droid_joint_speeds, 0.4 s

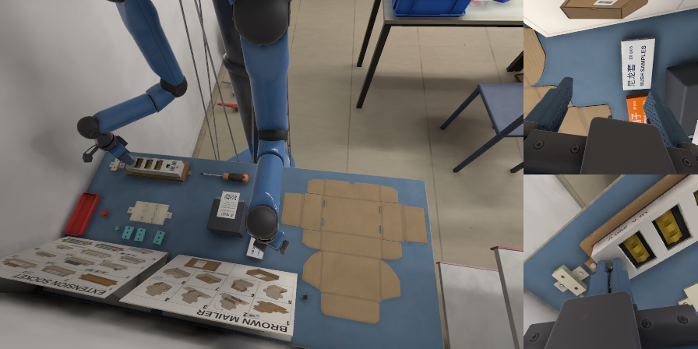R joints 18 -7 111 0 -104 167, 373 -314 60, 0 0 -100, 10 100 0, 8. L joints 25 -1 113 0 -112 -25, 388 360 107, 0 0 -100, 0 -100 0, 94. Torso joints 744. Base. Camera 504 496 921, -34 -30 -89, -50 86 -10

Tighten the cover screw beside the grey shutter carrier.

[0.00, 0.00, 0.00, 0.00, 0.00, 0.00, 0.85, 0.00, 0.00, 0.00, 0.00, 0.00, 0.00, 0.00, 0.000, 0.000, 0.000, 0.000]
